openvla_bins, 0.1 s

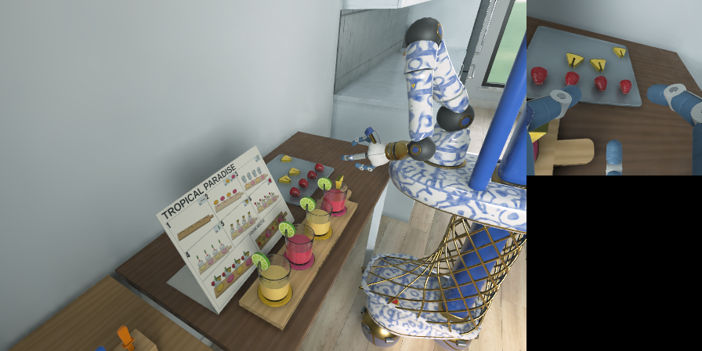R 326 -73 1083, -56 3 83, 81 -21 55, 74, tips 0 -45 147, 39 22 147, -39 23 147. Base. Camera 691, -4 -85 -52

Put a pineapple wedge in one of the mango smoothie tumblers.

127 122 139 116 142 156 134 128 128 128 128 128 128 128 128 128 128 128 128
